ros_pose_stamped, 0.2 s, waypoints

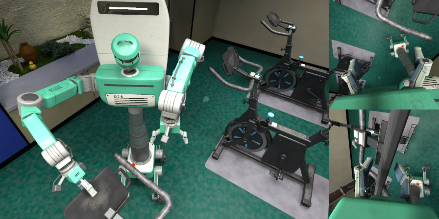R 672 -95 1142, 30 49 -82, -43 -70 -57, 55. L 533 230 1316, 0 0 -100, 0 -100 0, 116. Base. Camera 1038 212 1977, -72 0 -69, -2 100 2
right_pose: {position: {x: 0.6715, y: -0.0954, z: 1.1418}, orientation: {x: -0.917, y: 0.260, z: -0.081, w: 0.290}}
right_gripper: {position: 0.0553}
left_pose: {position: {x: 0.5333, y: 0.2303, z: 1.3162}, orientation: {x: -1.000, y: 0.000, z: 0.001, w: 0.000}}
left_gripper: {position: 0.1160}
base: {forward: 0.0000, left: 0.0000, turn_left: 0.000}

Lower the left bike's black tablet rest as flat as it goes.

right_pose: {position: {x: 0.6713, y: -0.0948, z: 1.1417}, orientation: {x: -0.917, y: 0.263, z: -0.085, w: 0.288}}
right_gripper: {position: 0.0181}
left_pose: {position: {x: 0.5337, y: 0.2295, z: 1.3162}, orientation: {x: -1.000, y: 0.000, z: 0.001, w: 0.000}}
base: {forward: 0.0005, left: -0.0003, turn_left: 0.000}
